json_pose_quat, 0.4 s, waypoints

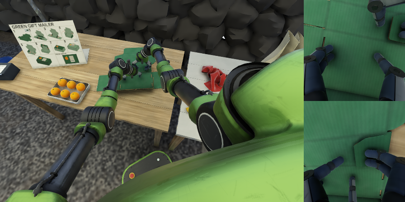R 752 -302 812, 9 8 -99, -44 -89 -11, 45, tips 0 -32 130, 12 31 130, -12 31 129. L 705 -200 822, 41 -9 -91, -31 -95 -4, 100, tips 0 58 146, 12 -58 146, -12 -58 146. Base. Head -29 60. Camera 87 -31 1545, 44 -24 -87, -48 -88 0
{"right": {"position": [0.752, -0.302, 0.812], "rotation": [0.050, -0.972, 0.225, -0.033], "gripper": 0.045, "thumb": [0.000, -0.032, 0.130], "index": [0.012, 0.031, 0.130], "middle": [-0.012, 0.031, 0.129]}, "left": {"position": [0.705, -0.200, 0.822], "rotation": [0.014, 0.964, -0.157, 0.213], "gripper": 0.100, "thumb": [0.000, 0.058, 0.146], "index": [0.012, -0.058, 0.146], "middle": [-0.012, -0.058, 0.146]}, "base": [0.000, 0.000, 0.000], "head": [-0.500, 1.052]}

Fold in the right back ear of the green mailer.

{"right": {"position": [0.755, -0.298, 0.868], "rotation": [0.056, -0.972, 0.225, -0.031], "gripper": 0.046, "index": [0.012, 0.030, 0.131], "middle": [-0.012, 0.033, 0.133]}, "left": {"position": [0.702, -0.197, 0.803], "rotation": [-0.015, 0.964, -0.164, 0.207], "gripper": 0.099, "thumb": [0.000, 0.058, 0.147], "middle": [-0.012, -0.059, 0.147]}, "base": [0.000, 0.000, 0.001]}
